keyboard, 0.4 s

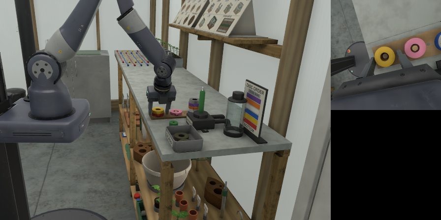R -14 407 1084, -9 93 36, 97 0 24, 62. Base. Camera 434, 1 35 94, 100 -4 0

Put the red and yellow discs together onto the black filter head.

> x16
